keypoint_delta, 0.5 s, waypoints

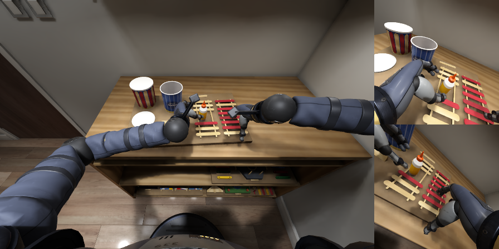R 205 432 353, 0 100 0, -6 0 100, 96, tips 15 -12 123, 23 106 124, 6 106 125, -10 40 66, -21 39 60. L 35 423 429, 64 60 49, 61 0 -80, 62, tips 15 -9 124, 24 -85 125, 6 -85 125, -10 -40 66, -21 -39 60. Base. Head 1 50. Camera 521, 0 77 64, 100 0 0

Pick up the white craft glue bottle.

R500500500t500500500i500500500m500500500r500500500l501500500 L512508511495505500502505493t500497500i500502500m500502500r500500500l500500499 E499500
